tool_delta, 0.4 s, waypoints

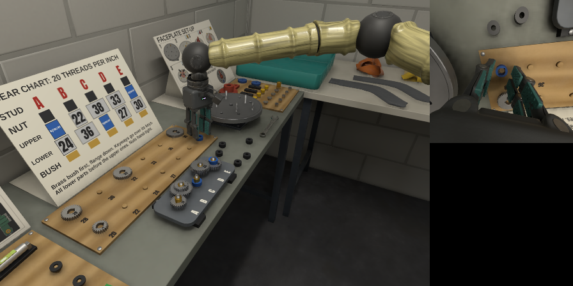R -45 473 831, 0 100 0, -77 0 -64, 36. Camera 509, 1 53 85, 100 -1 0

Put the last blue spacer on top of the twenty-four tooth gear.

R501500513
